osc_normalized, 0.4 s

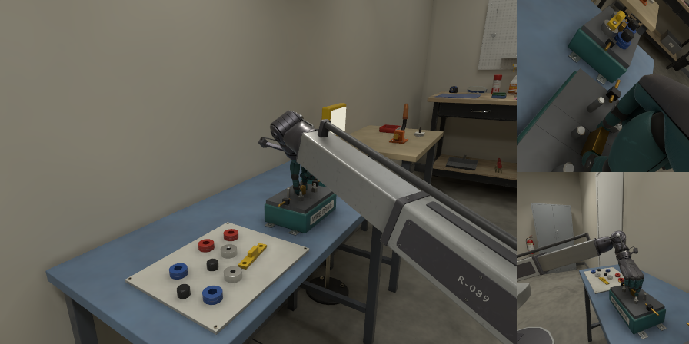R 812 -112 890, 0 1 -100, 36 -93 -1, 8, tips 16 27 122, 15 66 123, 7 33 70, -8 28 65, -17 31 56. Base. Camera 53 509 1255, 81 -50 -31, -53 -85 -2

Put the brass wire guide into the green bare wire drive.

[-0.001, 0.003, 0.009, 0.000, 0.000, 0.000, 0.81, -0.019, -0.151, 0.055, -0.019, 0.147, 0.038, 0.000, 0.000, 0.000, 0.001, -0.001, 0.008, -0.004, -0.001, -0.008, 0.000, 0.000, 0.000]
